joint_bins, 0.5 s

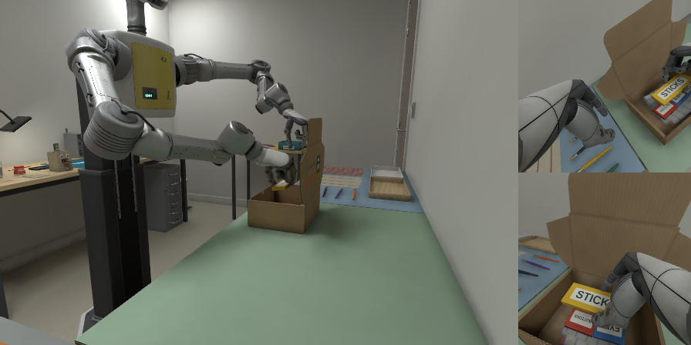R joints 43 39 -74 105 3 -48 106, 631 -4 125, 12 50 -86, 99 0 14, 32, tips 12 9 134, 17 65 136, 7 48 69, -11 46 62. L joints 73 73 -98 125 32 -43 89, 603 221 222, -2 -14 -99, -98 18 0, 16, tips 15 -28 134, 16 -74 135, 7 -47 80, -11 -43 71. Torso joints 809. Base. Camera 890 -942 344, -35 92 -19, 93 36 0

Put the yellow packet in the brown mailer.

125 122 126 112 122 139 130 41 128 128 128 127 128 128 128 128 128 128 128 127 128 128 128 128 129 128 128 41 128 128 128 128 128 128 128 128 128 128 128 128 127 128 128 128
